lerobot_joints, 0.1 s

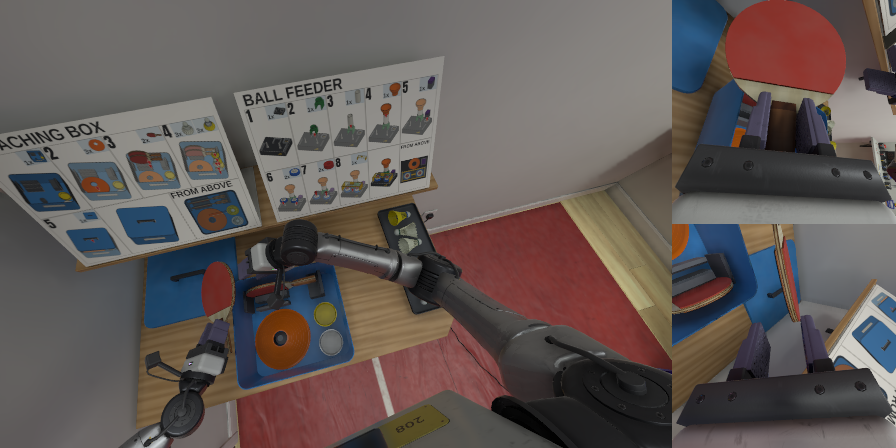R joints 29 10 -54 106 50 -66 69, 411 124 1153, 8 76 -64, 7 63 77, 36. L joints 2 68 -66 126 -63 -41 -30, 325 257 1074, 86 -37 -35, -7 -78 63, 29. Torso joints 619. Base. Head -21 67. Camera 215 -21 1744, 37 -14 -92, -35 -94 0
{"right_j1.pos": 29.4, "right_j2.pos": 10.2, "right_j3.pos": -54.2, "right_j4.pos": 106.1, "right_j5.pos": 49.8, "right_j6.pos": -65.9, "right_j7.pos": 68.8, "right_grip.pos": 38, "left_j1.pos": 1.7, "left_j2.pos": 67.9, "left_j3.pos": -66.3, "left_j4.pos": 125.7, "left_j5.pos": -62.6, "left_j6.pos": -40.8, "left_j7.pos": -29.6, "left_grip.pos": 31, "t1.pos": 618.5, "forward.pos": 0.0, "left.pos": 0.0, "turn_left.pos": 0.0, "pan.pos": -20.5, "tilt.pos": 66.6}

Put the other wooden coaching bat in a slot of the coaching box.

{"right_j1.pos": 29.5, "right_j2.pos": 10.1, "right_j3.pos": -54.3, "right_j4.pos": 105.9, "right_j5.pos": 50.0, "right_j6.pos": -66.0, "right_j7.pos": 68.6, "right_grip.pos": 38, "left_j1.pos": 3.5, "left_j2.pos": 65.6, "left_j3.pos": -66.3, "left_j4.pos": 128.5, "left_j5.pos": -57.4, "left_j6.pos": -42.1, "left_j7.pos": -35.6, "left_grip.pos": 13, "t1.pos": 618.6, "forward.pos": 0.0, "left.pos": 0.0, "turn_left.pos": 0.0, "pan.pos": -20.6, "tilt.pos": 66.6}
